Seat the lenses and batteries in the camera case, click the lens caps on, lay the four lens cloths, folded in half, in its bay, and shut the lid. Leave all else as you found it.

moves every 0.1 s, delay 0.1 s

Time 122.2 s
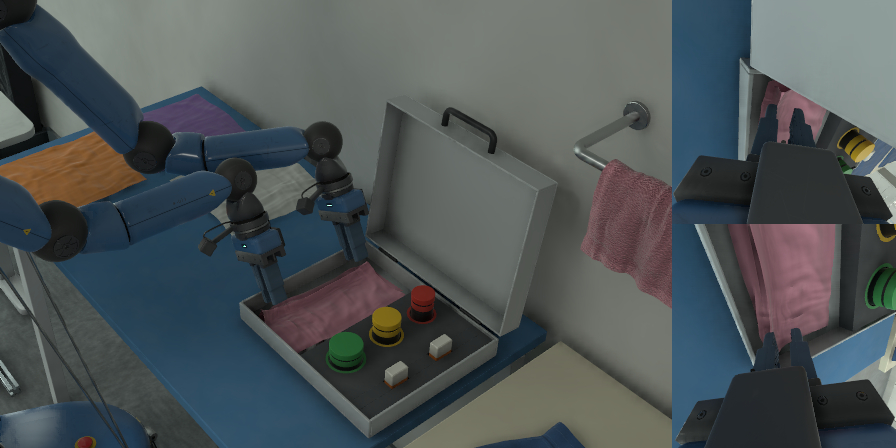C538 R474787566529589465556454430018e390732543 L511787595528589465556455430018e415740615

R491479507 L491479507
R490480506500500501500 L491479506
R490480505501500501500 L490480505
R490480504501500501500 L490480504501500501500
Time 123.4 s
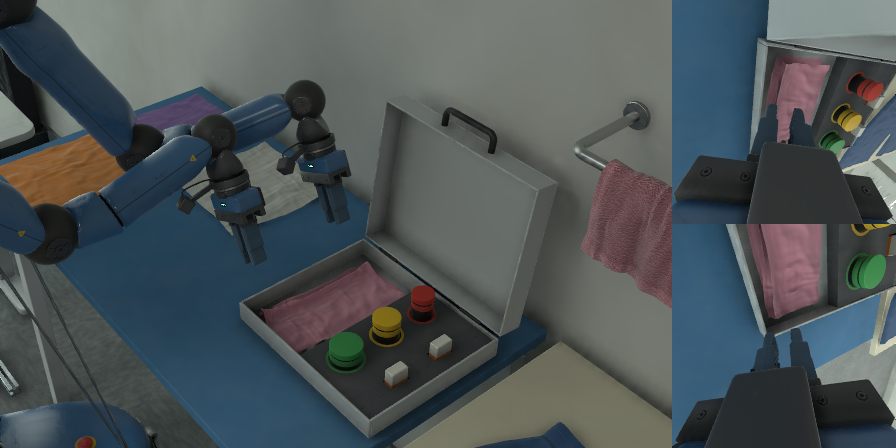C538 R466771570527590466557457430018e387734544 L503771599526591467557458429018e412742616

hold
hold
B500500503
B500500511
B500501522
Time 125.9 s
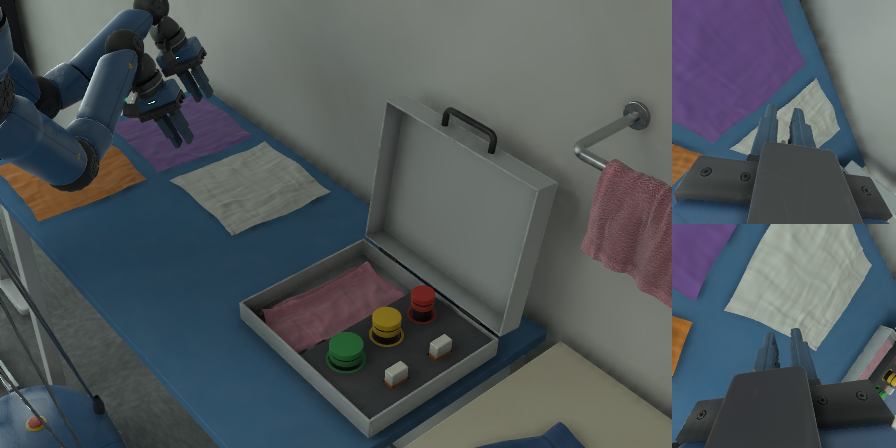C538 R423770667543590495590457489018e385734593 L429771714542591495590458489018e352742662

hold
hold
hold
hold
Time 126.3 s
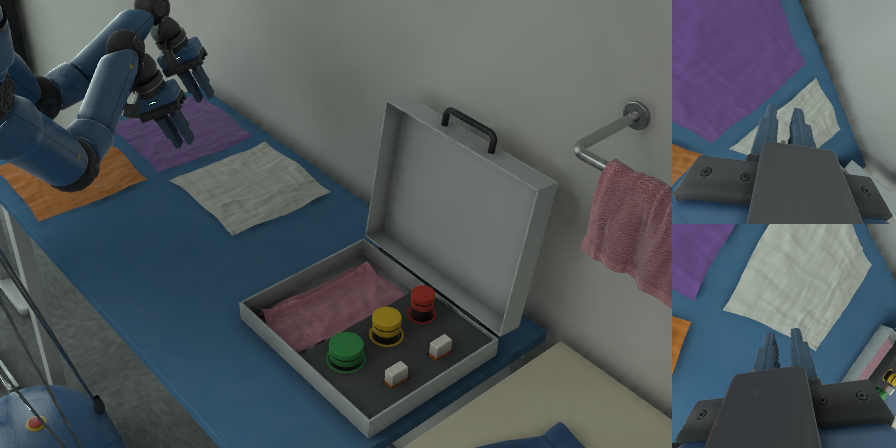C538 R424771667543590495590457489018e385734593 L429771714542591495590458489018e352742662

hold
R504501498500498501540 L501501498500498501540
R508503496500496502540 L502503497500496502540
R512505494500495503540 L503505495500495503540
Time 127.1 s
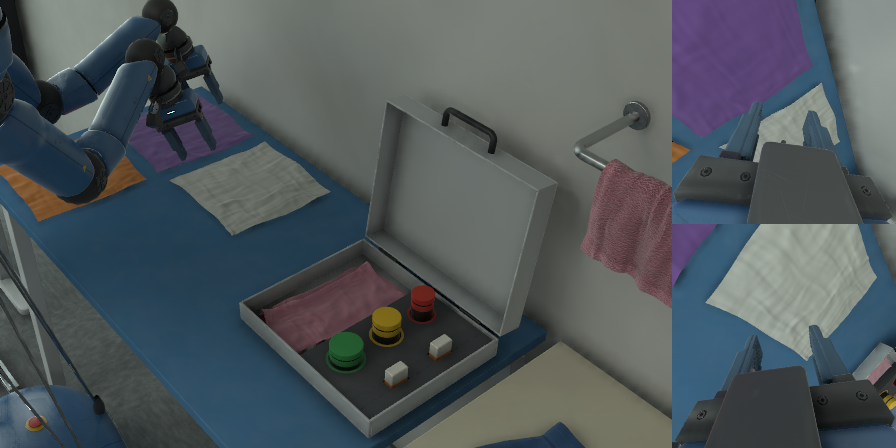C538 R433775662535594501594465504060e391737587 L431775709534594502594466503058e354743658

R523510490499489506500 L506510489499489506500
R523510491499489506500 L506510488499489506500
R523510492499489506500 L505510488499489506500
R523510492499490506500 L505510488499489506500
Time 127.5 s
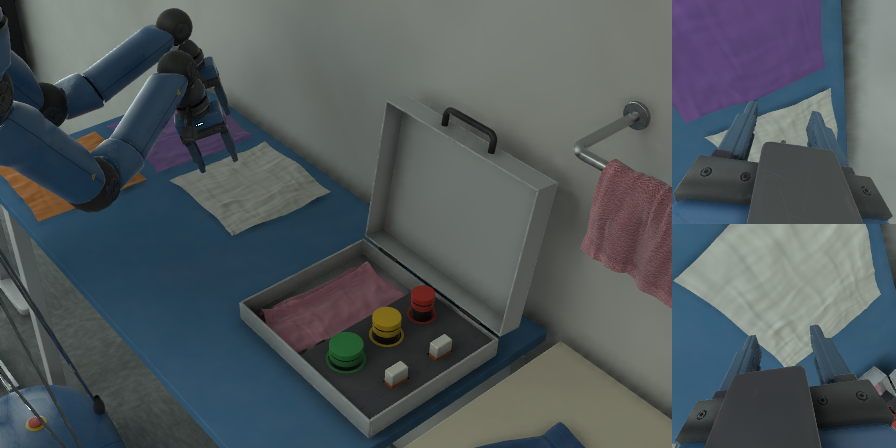C538 R444780658525597505595475521060e397738583 L434780704524597505595475520060e357742655

R523509492499490506500 L506510487498489506500
R523510492498489506500 L506509486498489506500
R523510492498489506500 L506509486498489505500
R522509493498489506500 L506510486498490505500
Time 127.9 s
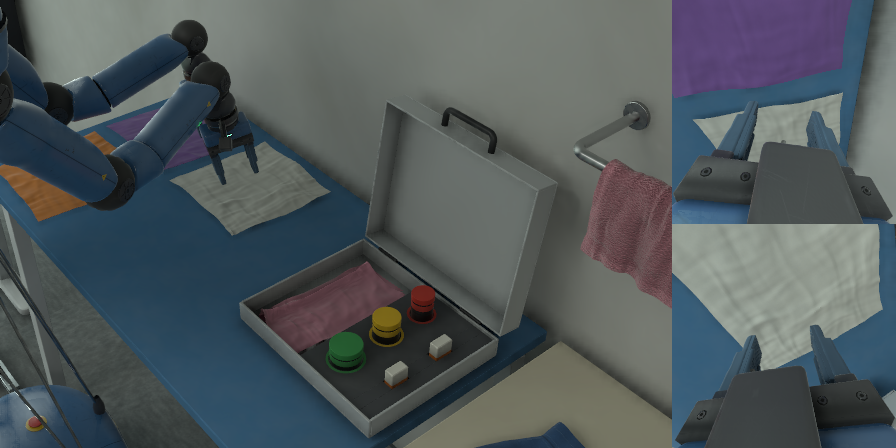C538 R454784654514599506592484537060e404736583 L437784698514599506592484537060e361741653

R522510493497489505500 L506510486497490506500
R522509494497489505500 L506509486497489505500
R522510495497489505500 L507510485497489505500
R522511495497490505500 L507512485497489505500
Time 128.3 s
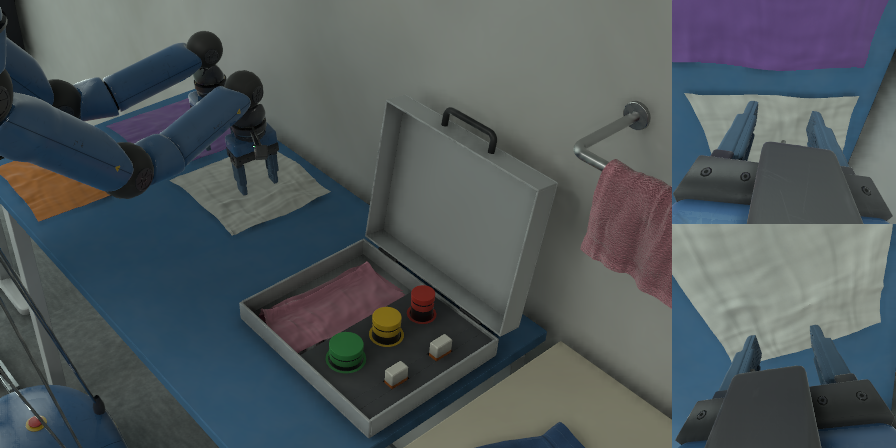C538 R464789651505600503585494552060e413730586 L439789692505600503585494552060e366738652

R520513495497491504500 L507513486497490504500
R513517496498493503500 L504518490498494503500
R506521498 L502521495499497501500
R502519500500499500500 L500518498
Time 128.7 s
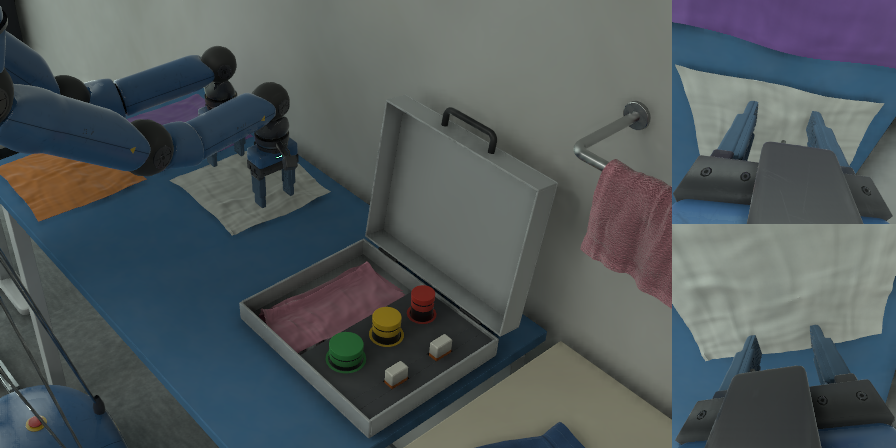C538 R470797650500600500579500561060e420721589 L442797687500600501579500561060e370736652

R500514500 L499514500
R500506500 L499508500500500500500
R500502500
hold
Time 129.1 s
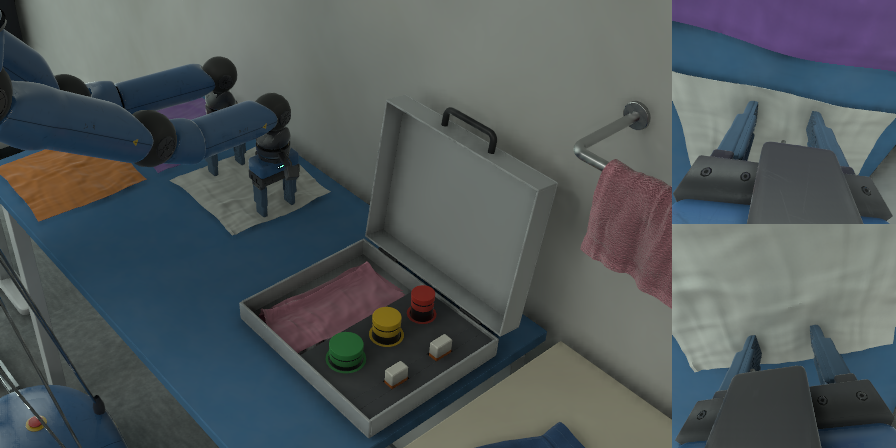C538 R471800650500600500579500561060e422719591 L441800687500600500579500561060e370736652

hold
R500502500500500500497 L500501500500500500497
hold
hold
R500502500500500500496 L500501500500500500497
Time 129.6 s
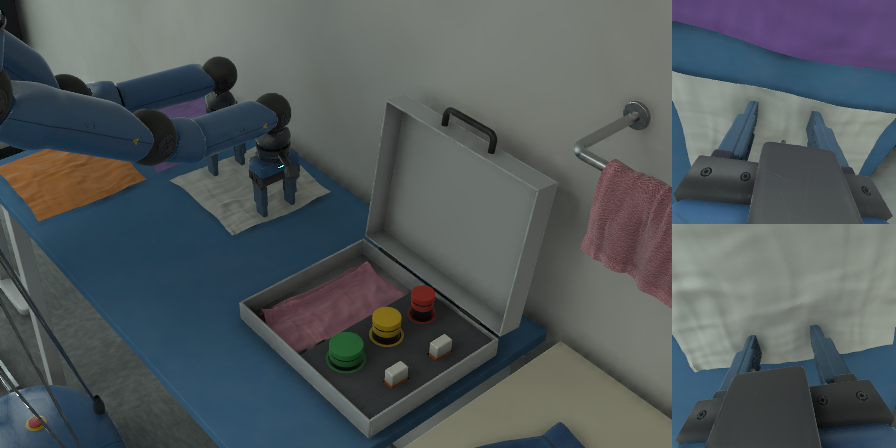C538 R471800650500600500579500561058e422719591 L441800687500600500579500561057e370736652

hold
R500502500500500500497 L500501500500500500497
hold
R500502500500500500497 L500501500500500500497
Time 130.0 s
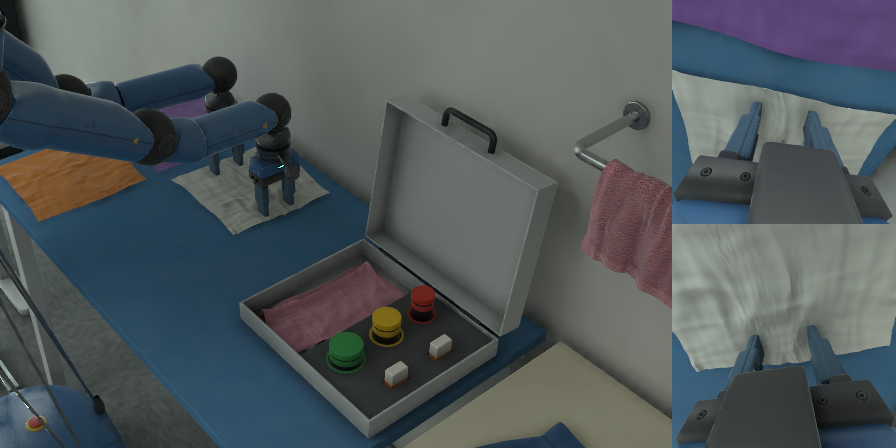C538 R471800650500600500579500561054e422719591 L441800687500600500579500561052e370736652

hold
R500502500500501500497 L500501500500500500497
hold
R500502500500500500497 L501501500500500500497
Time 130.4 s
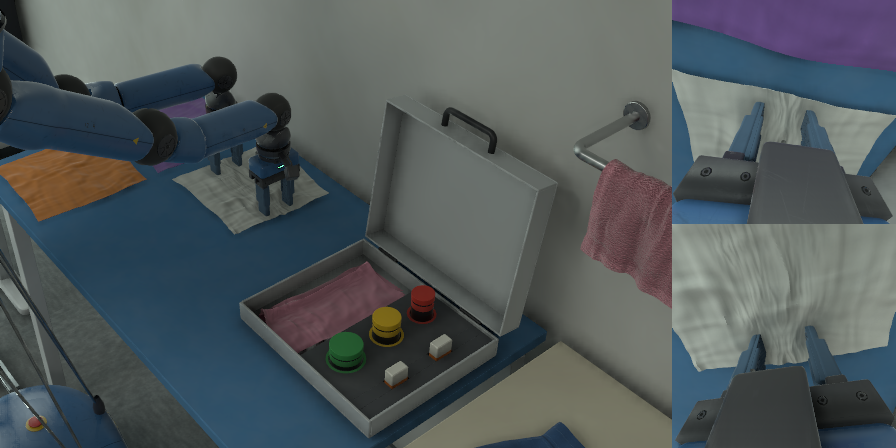C538 R471800650500600500579500561049e422719591 L441800687500600500579500561046e370736652

hold
R500502500500500500497 L500501500500501500497
hold
R500502500500500500497 L500501500500500500497
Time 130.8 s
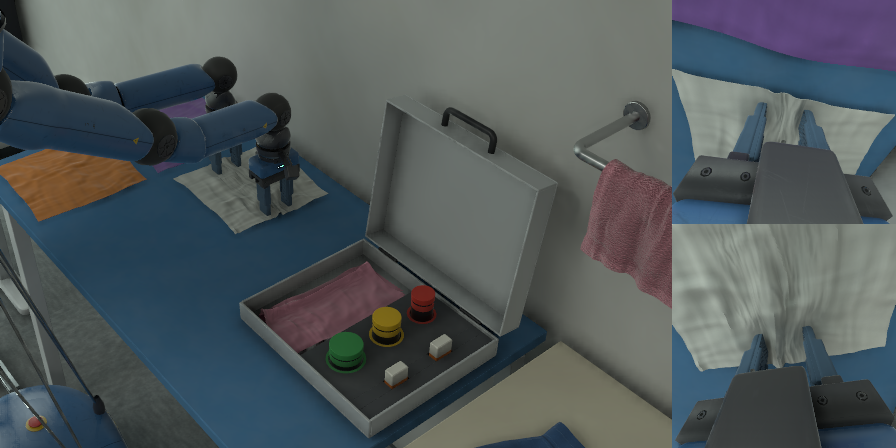C538 R471800650500600500579500561044e422719591 L441800687500600500579500561040e370736652

hold
R499502500500500500497 L500501501500500500497
hold
R500502500500500500497 L500501500500500500497
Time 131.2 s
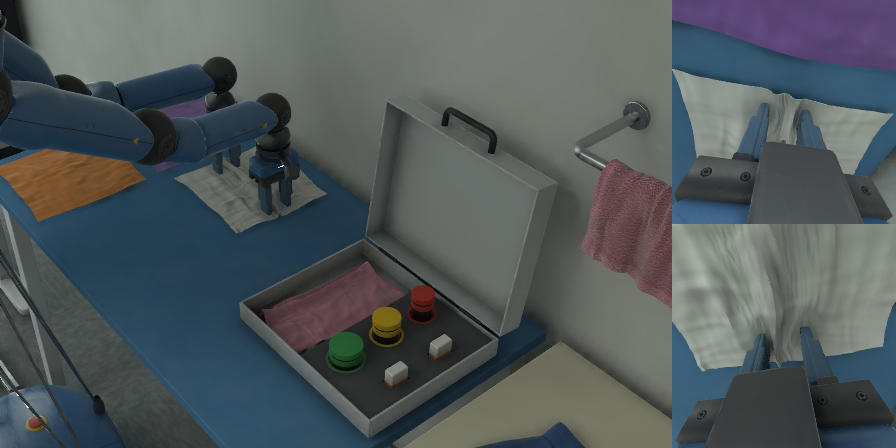C538 R470800650500600500579500561039e422719591 L441800687500600500579500561035e370736652

hold
R500502500500500500497 L500501500500500500497
hold
R500502500500500500497 L501501501500500500497
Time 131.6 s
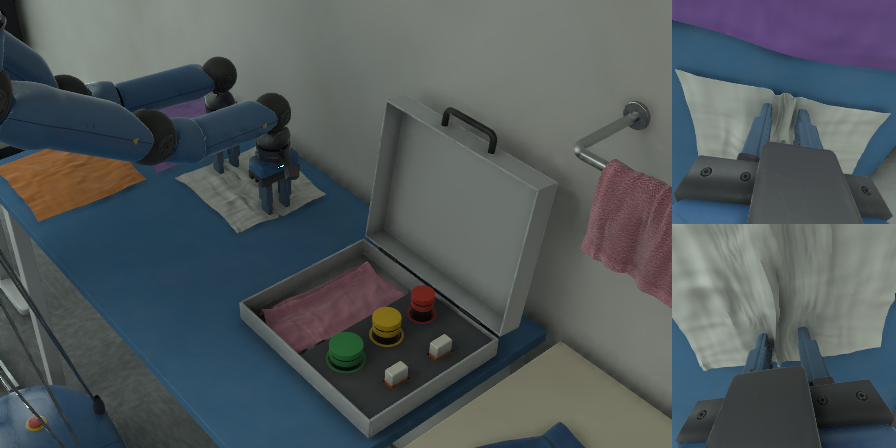C538 R470800650500600500579500561034e422719591 L441800687500600500579500561029e370736652

hold
R500502500500500500497 L500501500500500500497
hold
R500502500500500500497 L500501500500500500497
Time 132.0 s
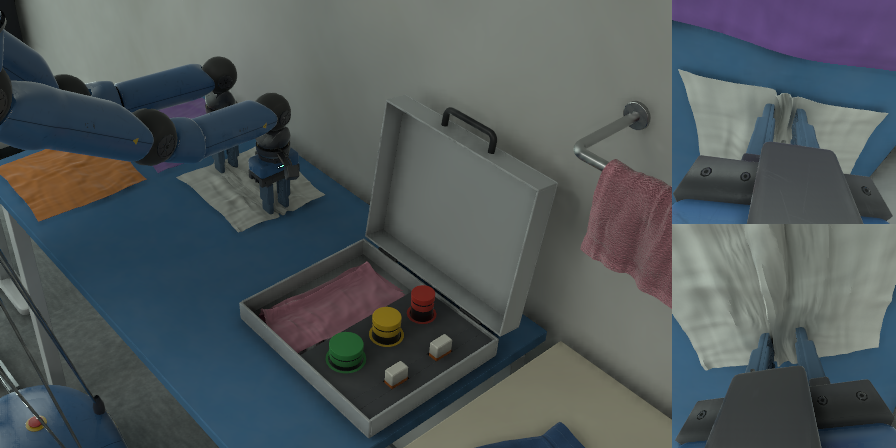C538 R470800650500600500579500561029e422719591 L441800687500600500579500561024e370736652

hold
R500502500500500500497 L501501501500500500497
hold
R500502500500501500497 L501501501500500500497
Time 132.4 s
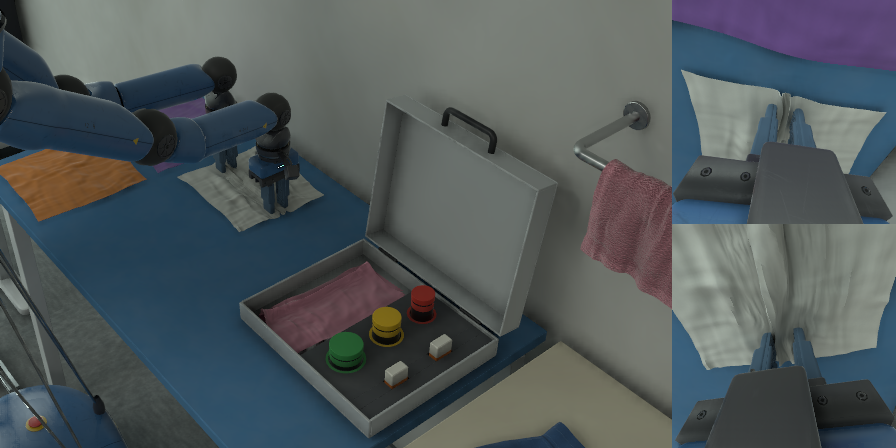C538 R470800650500600500579500561024e422719591 L441800687500600500579500561018e370736652

hold
R500502500500500500497 L500501500500500500497
hold
R500502500500500500497 L500501500500500500497
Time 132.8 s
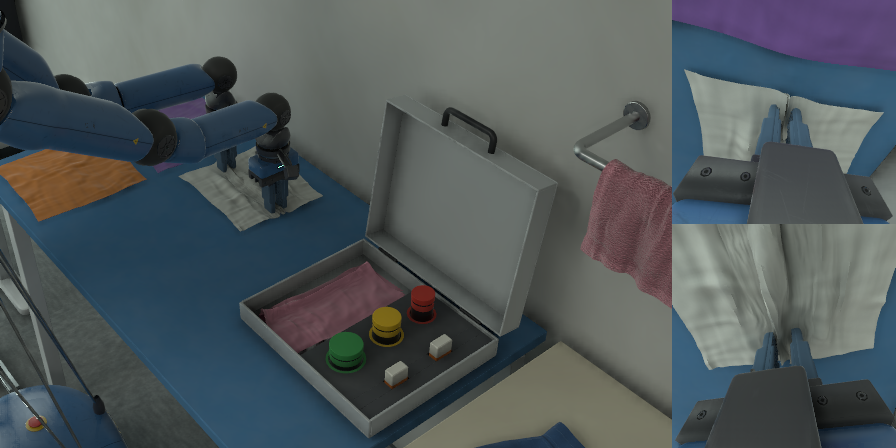C538 R470800650500600500579500561019e422719591 L441800687500600500579500561012e370736652

hold
R500502499500500500497
hold
R501502499500501500497
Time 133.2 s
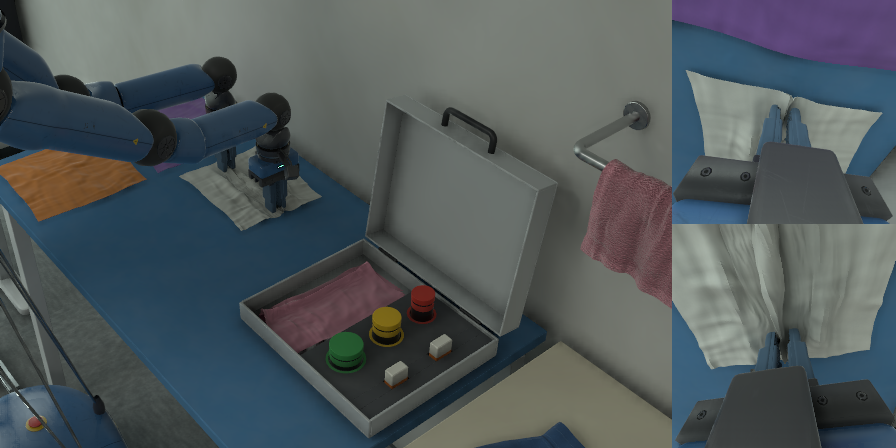C538 R470800650500600500579500562014e421719591 L441800687500600500579500561010e370736652

hold
R500502499499500500497
hold
R500502499500500500497
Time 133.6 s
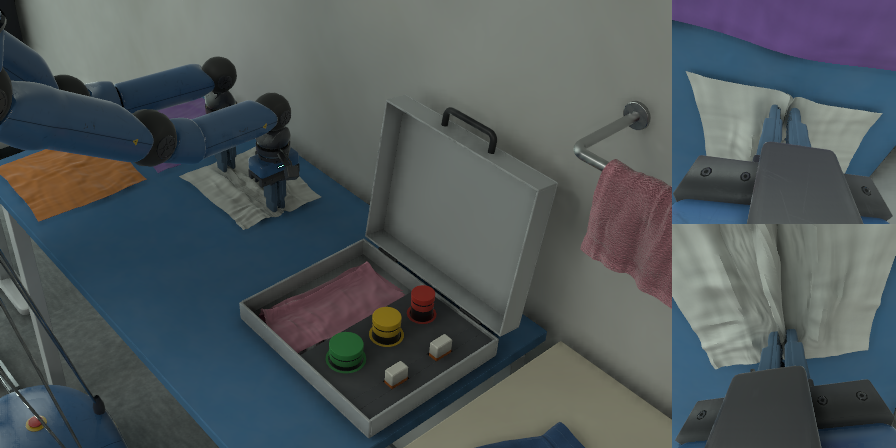C538 R470800650500600500579500561009e422719591 L441800687500600500579500561010e370736652

hold
hold
hold
R500502499499500500497 L500501501500500500497
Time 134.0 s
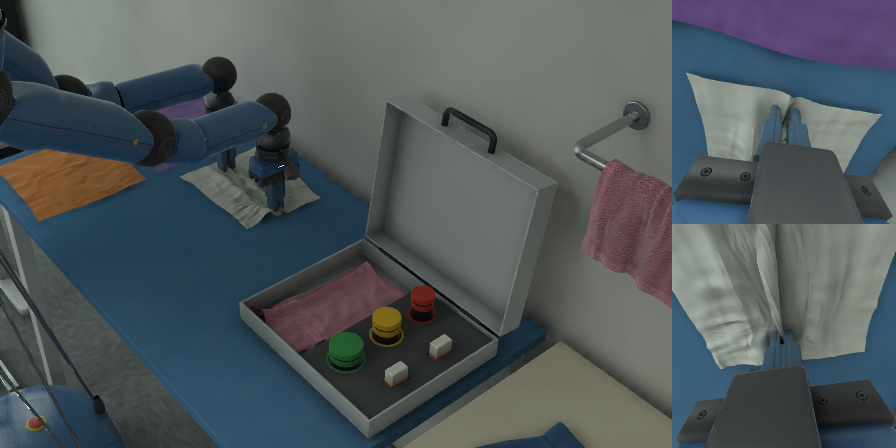C538 R470800650500600501579500561003e421719591 L441800687500600500579500561010e370736652

hold
hold
R500502499500501500504
hold
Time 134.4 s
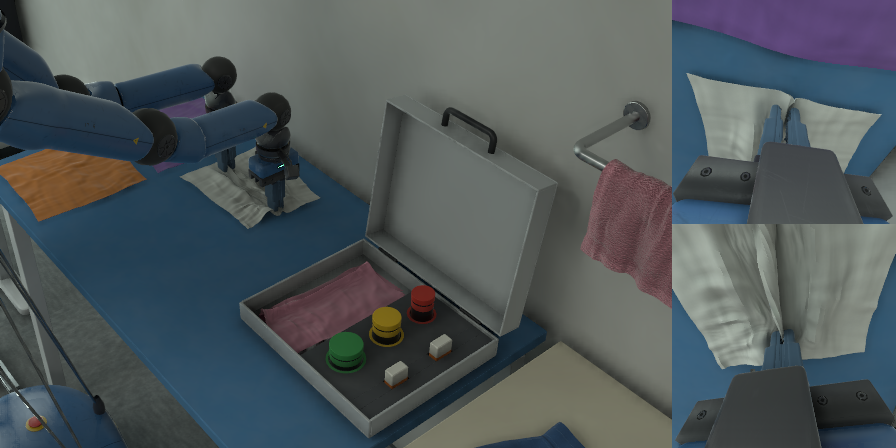C538 R470800650500600501579500561003e422719591 L441800687500600500579500561009e370736652

hold
R501498499500500499500 L500498501501500500497
R500494499 L500494501501500499504
R500489499501500498500 L500489500501500498504
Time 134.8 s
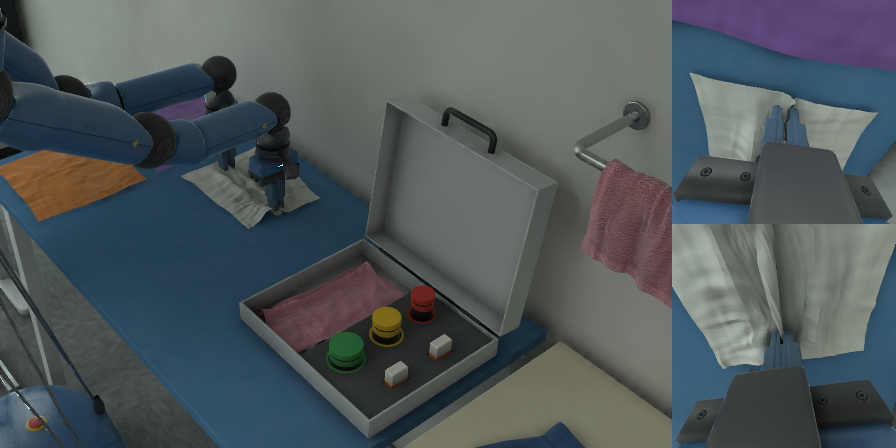C538 R470799650500600501579499561003e420721590 L441799687501600501579499561004e369737652

R500484499502500497500 L500485500502500498504
R500481499502500497500 L500480500503500497504
R500478499502500496500 L500478500503500497500
R500476500503500496500 L499477500503500497500
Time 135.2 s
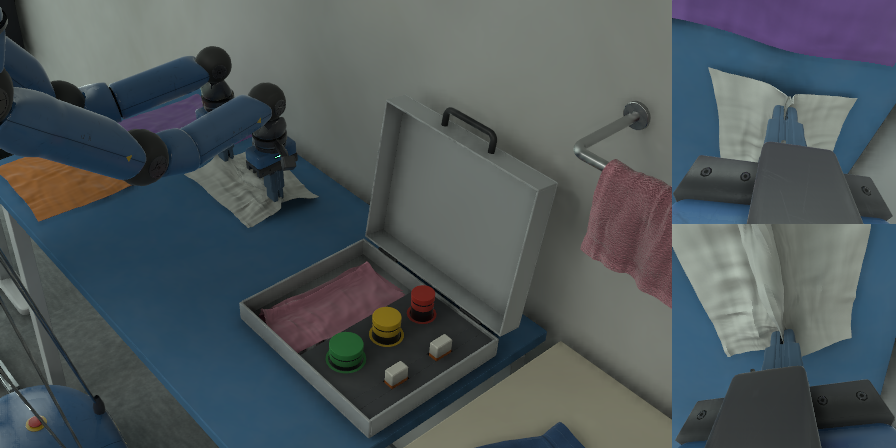C538 R471791650506600504579493561003e416728585 L442791687506600504579493561003e366739650

R499477500503500496500 L500476500503500496500
R499477499503500496500 L499477500503500496500
R499477499503500496500 L499477500504500496500
R498479498503500496500 L498478498504500496500
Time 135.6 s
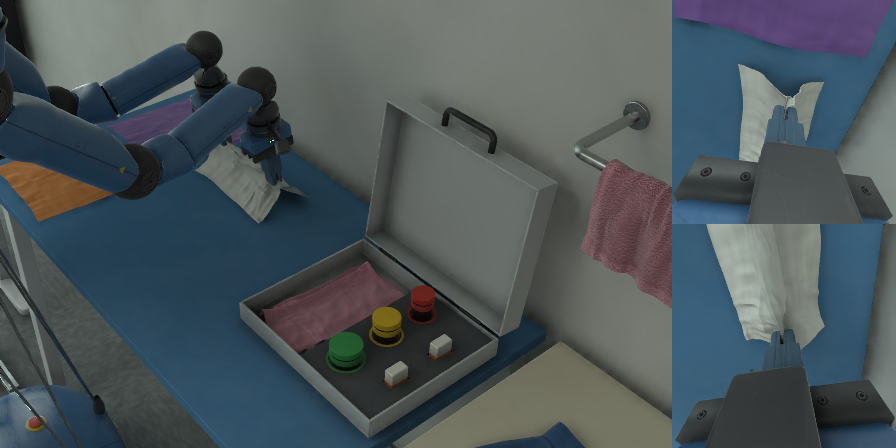C538 R470780650512599509578485560003e413732582 L441780687512599509578485560003e364741648

R497480497504500495500 L496480497504500496500
R495481496504500495500 L494481497504500495500
R493482495504500495500 L493482496504500495500
R493484494504500494500 L492484494505500495500
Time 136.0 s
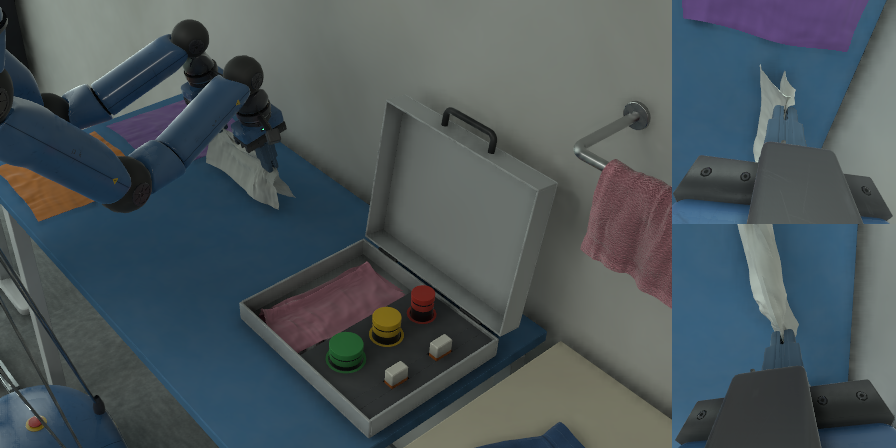C538 R468772648519597515577475559003e409737578 L439772686519597515577475559003e360744646

R492485494504500494500 L492484494505500494500
R492484494505500494500 L492484494505500494500
R493484494505500494500 L492485495504500495500
R493486495504500495500 L493487495504500495500
